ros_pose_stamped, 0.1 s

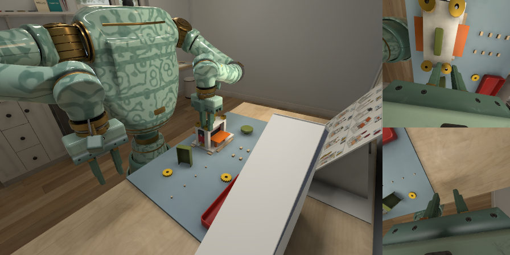R 366 -326 159, 0 0 -100, -9 -100 0, 34. L 369 44 120, 1 0 -100, 100 -9 1, 24. Base. Camera 739 -423 450, -61 63 -49, 74 67 -7
right_pose: {position: {x: 0.3663, y: -0.3257, z: 0.1586}, orientation: {x: -0.999, y: 0.043, z: 0.002, w: 0.001}}
right_gripper: {position: 0.0337}
left_pose: {position: {x: 0.3693, y: 0.0442, z: 0.1199}, orientation: {x: 0.739, y: 0.674, z: 0.001, w: 0.004}}
left_gripper: {position: 0.0238}
base: {forward: 0.0000, left: 0.0000, turn_left: 0.000}

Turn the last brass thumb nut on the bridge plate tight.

right_pose: {position: {x: 0.3664, y: -0.3257, z: 0.1589}, orientation: {x: -0.999, y: 0.043, z: 0.002, w: 0.001}}
left_pose: {position: {x: 0.3688, y: 0.0443, z: 0.1195}, orientation: {x: 0.739, y: 0.673, z: 0.000, w: 0.003}}
left_gripper: {position: 0.0338}
base: {forward: 0.0001, left: 0.0000, turn_left: 0.000}
